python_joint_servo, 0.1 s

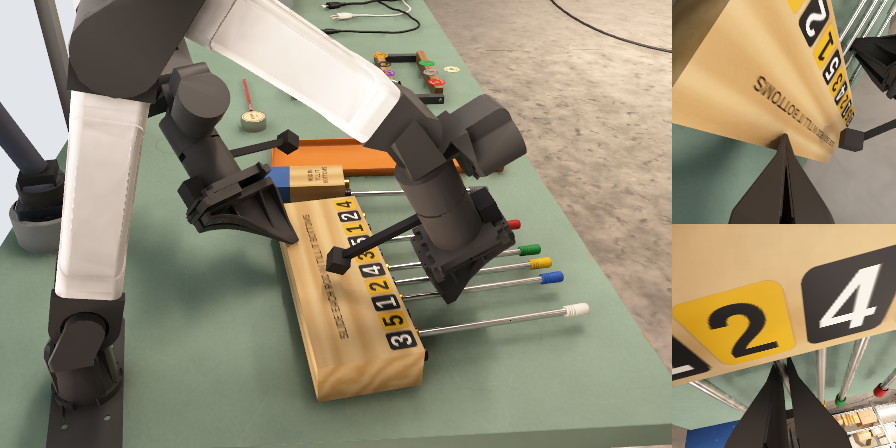R joints 0 17 110 24 87 5, 467 -285 824, 48 6 -87, 5 100 9, 7. L joints 70 25 108 -1 98 -83, 302 -171 859, 38 -65 -66, 33 -57 75, 0. Camera 194 -795 1310, 21 80 -57, 97 -26 0
right.servo_j([0.006, 0.290, 1.928, 0.420, 1.518, 0.087])
right.gripper.move(0.007)
left.servo_j([1.221, 0.438, 1.883, -0.020, 1.706, -1.457])
left.gripper.move(0.000)

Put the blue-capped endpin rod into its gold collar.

right.servo_j([0.006, 0.281, 1.941, 0.402, 1.518, 0.088])
right.gripper.move(0.000)
